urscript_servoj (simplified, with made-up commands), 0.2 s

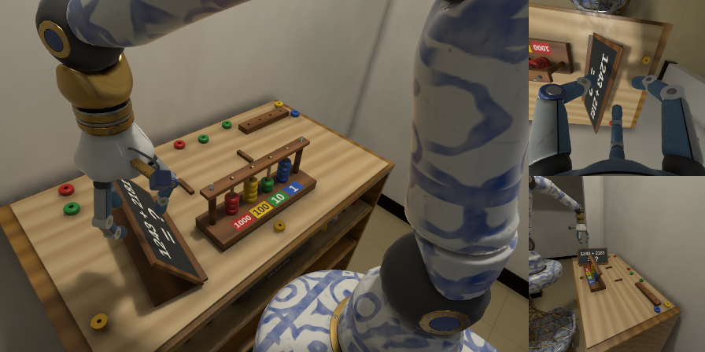R joints -36 11 -10 107 2 62 -40, 417 184 210, 0 -1 -100, 41 91 -1, 56, tips 0 -40 147, 29 16 147, -30 18 147. Torso joints 499. Base. Camera 75 305 570, 49 -59 -64, -71 -70 10
servoj([-0.6268, 0.1968, -0.1675, 1.8701, 0.0321, 1.0831, -0.7061])
rq_move(155)
set_thumb([0.000, -0.040, 0.147])
set_index([0.029, 0.016, 0.147])
set_middle([-0.030, 0.018, 0.147])
set_torso([0.499])
set_base([0.000, 0.000, 0.0000])

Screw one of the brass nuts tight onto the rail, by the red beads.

servoj([-0.6880, 0.2703, -0.1314, 1.8301, 0.0455, 1.0496, -0.7893])
rq_move(173)
set_thumb([0.000, -0.037, 0.146])
set_index([0.024, 0.013, 0.145])
set_middle([-0.023, 0.014, 0.145])
